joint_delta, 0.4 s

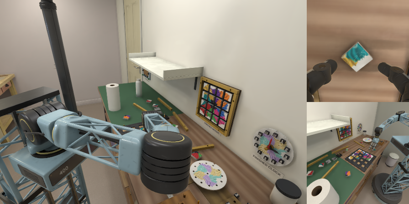R joints 9 82 72 135 -97 71 -11, 337 344 1029, -1 1 -100, -72 69 1, 78, tips 0 -52 176, 30 122 159, 0 49 178, -30 124 157. Torso joints 762. Base. Camera 643 -314 1734, -36 83 -42, 91 40 1

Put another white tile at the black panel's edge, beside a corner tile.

R497505487498486495499506t500497500i500503497m500504500r500500500
